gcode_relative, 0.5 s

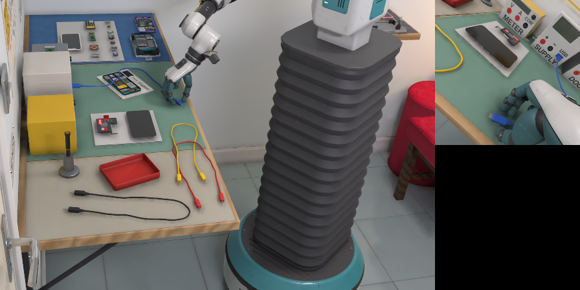R 354 -364 14, 2 6 -100, 90 -44 -1, 24, tips 15 27 124, 24 66 125, 6 66 124, -10 40 66, -21 39 60. Base. Camera 1684 792 1020, -67 -49 -56, -63 77 8

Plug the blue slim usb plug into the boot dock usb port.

G91 G1 X-0.2 Y-0.3 Z-0.4 A0.0 B0.0 C0.0 S11.4
M100 (thumb) 0.1 6.9 0.1
M100 (index) 0.0 -9.6 0.0
M100 (middle) -0.1 -5.7 0.3
